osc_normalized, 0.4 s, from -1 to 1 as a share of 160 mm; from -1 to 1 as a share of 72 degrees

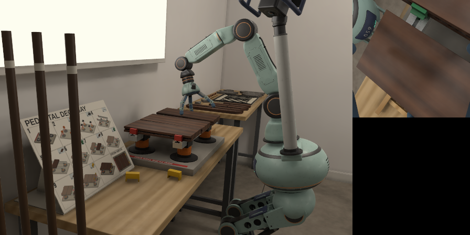R 353 17 170, -36 16 -92, 93 4 -36, 142, tips 0 -95 138, 83 48 138, -82 47 139. Base. Camera -100 1584 499, 33 -92 -22, -94 -34 5

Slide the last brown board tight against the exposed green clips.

[-0.011, 0.102, 0.014, 0.010, 0.000, 0.000, -1.00, 0.000, 0.000, 0.000, 0.000, 0.000, 0.000, 0.000, 0.000, 0.000, 0.000, 0.000, 0.000]
